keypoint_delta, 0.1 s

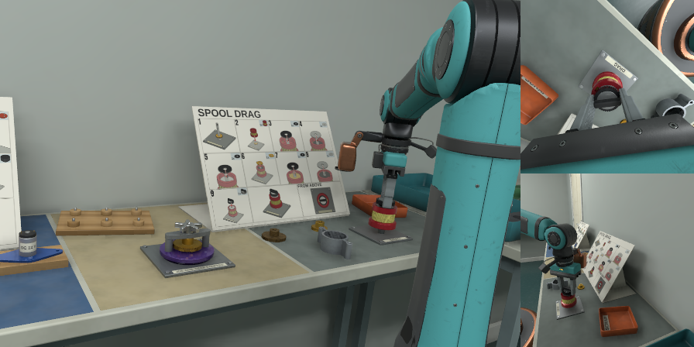R 333 286 1110, 0 100 0, -15 0 -99, 43. Camera 376, 2 22 98, 100 -10 0

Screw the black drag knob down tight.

R499499501528501475474500523
